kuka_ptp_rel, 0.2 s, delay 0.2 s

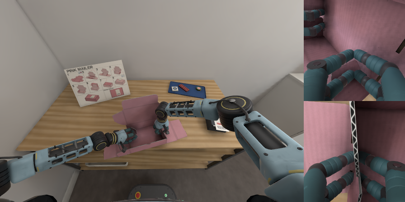R joints 77 13 -118 71 90 -59 -48, 462 -60 815, -5 -1 -100, -33 94 1, 0, tips 19 -3 128, 19 9 128, -19 6 127, -19 -7 128. L joints 27 58 -73 106 52 -16 -7, 421 118 835, 42 -62 -66, -38 54 -75, 0, tips 19 6 131, 19 -7 131, -19 -6 130, -19 6 130. Torso joints 789. Base. Head 0 48. Camera 127 1 1487, 67 0 -74, 0 -100 0

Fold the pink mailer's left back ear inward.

R: PTP_REL {A1 0.03, A2 0.02, A3 -0.01, A4 0.08, A5 -0.03, A6 0.00, A7 0.07}
L: PTP_REL {A1 -1.07, A2 1.27, A3 0.81, A4 1.84, A5 -1.22, A6 -0.24, A7 1.09}
L: SET_index({index_x 0.0, index_y -1.1, index_z -0.5})
